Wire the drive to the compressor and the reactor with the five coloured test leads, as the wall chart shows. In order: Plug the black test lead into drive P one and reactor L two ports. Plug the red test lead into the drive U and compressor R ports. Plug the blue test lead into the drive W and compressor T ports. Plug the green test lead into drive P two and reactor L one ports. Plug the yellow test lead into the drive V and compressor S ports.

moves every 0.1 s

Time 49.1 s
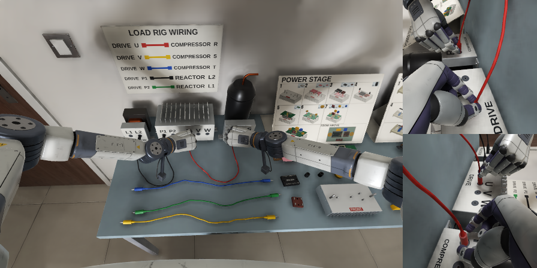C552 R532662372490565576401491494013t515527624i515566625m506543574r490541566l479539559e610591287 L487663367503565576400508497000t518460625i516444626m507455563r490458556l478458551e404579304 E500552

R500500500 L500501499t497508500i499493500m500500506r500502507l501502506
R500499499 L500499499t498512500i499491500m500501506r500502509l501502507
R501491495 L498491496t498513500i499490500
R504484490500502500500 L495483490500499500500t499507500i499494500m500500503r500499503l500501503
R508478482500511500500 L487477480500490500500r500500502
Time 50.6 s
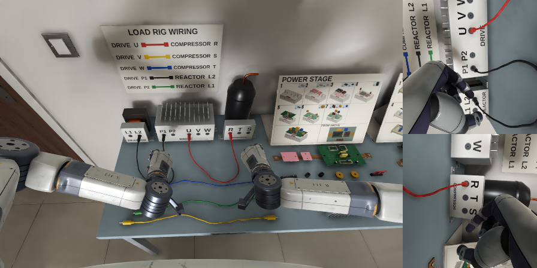C552 R554653337559565548444491582013t515527624i515566625m506543574r490541566l479539559e616596275 L455653330435565540453508412012t515473625i515434625m507456574r490460566l479461560e399589295 E500552

R519516474500533499500 L469514471501466501500
R514516481500526499500 L477514478501473501500e505530481
R509513488500519499500 L488513486501482500500e501538468
R506512493501514499500 L492512491500486500500e499548449
R505511494500512500500 L489511491500487500500e500546445
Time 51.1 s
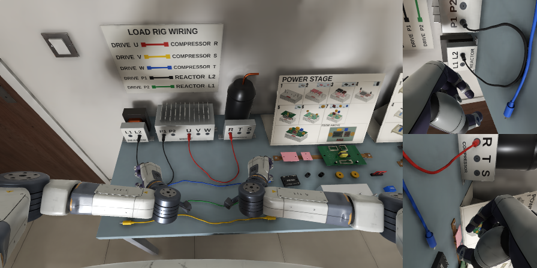C552 R561659328573564523478491597013t515527624i515566625m506543574r490541566l479539559e608606273 L446658320425565513490509401012t515473625i515434625m507456574r490460566l479461560e401606282 E500552

R504511495500511500500 L488511492500488501500e504534456
R503512497500510500500 L493513496501490501500e510524471
R502510499500508500500 L497511499500493501500e510516482
R501505501 L499506500500496500500
hold
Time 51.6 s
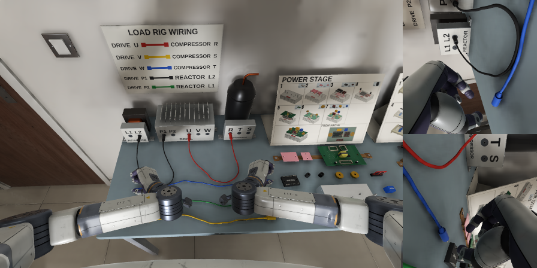C552 R563664326576564510494491599013t515527624i515566625m506543574r490541566l479539559e604610273 L442664317423564499508508401012t515473625i515434625m507456574r490460566l479461560e404618268 E500552

hold
hold
hold
R500508500500499499500 L500508500
R500516500 L500516500500501500500
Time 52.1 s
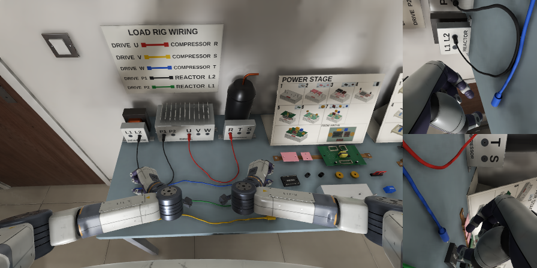C552 R563665326576564510494491599013t515527624i515566625m506543574r490541566l479539559e604610273 L442665317423564499508508401012t515473625i515434625m507456574r490460566l479461560e404618267 E500552

R500522500 L500522500
R500522500500499500500t500504500i501495500 L500523500501501500500t500494500i500504500
R500518500 L500519500
R500512500t499504500 L501513500i500504500
R500506500t500504500i500495500 L500506500t500495500i500504500
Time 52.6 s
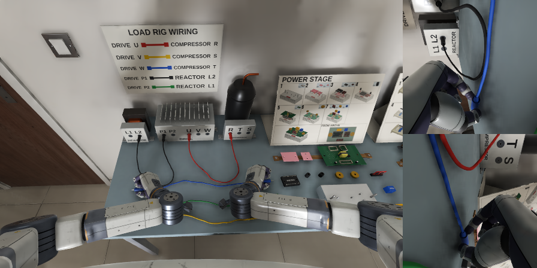C552 R563673326576564511493491599007t514531624i516562625m506543574r490541566l479539559e601613271 L442673317423564500507509401006t514468625i515437625m507456574r490460566l479461560e406620265 E500552

Rt502504500i500496500 Lt502495500i501504500
Ri500495500 Lt503495500i500505500
Rt503505500i501494500 Li500501500
Ri501494500 Lt504495499i501504499r500500499
Rt503502500i501497499 Lt504491497i501508497m500500498r500500497l500500498
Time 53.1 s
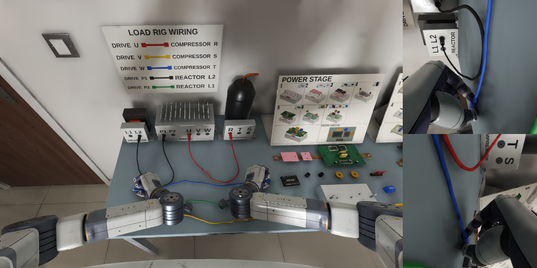C552 R563674326576564512493491599002t512533625i516558627m506543574r490541566l479539559e601613272 L442674317423564501507509401002t512465625i516440626m507456574r490460566l479461560e406620266 E500552

Rt503506498i501493497m500500499r500500499l500500499 Lt504488496i502511496m500500497l501500497
Rt504511496i502489495m501500497r500500497l501500497 Li502511496r500500497
Rt504512496i502488495 Lt504488496i502512496m500500497r500500497l501499497
R501499500i502487496m500500497r500500497 L501498501m500500497r500500497
R500492500m500500497r500500497l501500498e503495504 L503491502m500500497r500500497l500500498
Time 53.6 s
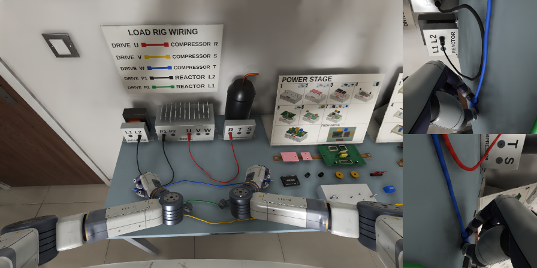C552 R563674326576564512493491599001t513535624i516557625m507543571r490540563l479539557e601613272 L442674317423564501507509401000t513464624i516441625m507456570r490460562l479460556e406620266 E500552

R498483503499494500500t503511497m500500497l500500498 L512480506500505500500t503490497i501510497m500500497r500500497l500500498
R494474507499484500500t501508498i501491497m500500497r500500497l500500498 L525471512500514500500t502494498i501506498m500500497l500500498e500492516
R491472511500476500500t501505499i501495498m500500497r500500497l500500498 L536470516500523500500t501495499i501505499m500500497r499499498l500499498e500489521
R489475514500471500500r499501498l500501498 L542475519500529500500l500499499
R488481517500470500500t501507498i501494498m500501498 L543482521500532500500t501493498r499498500l500499500
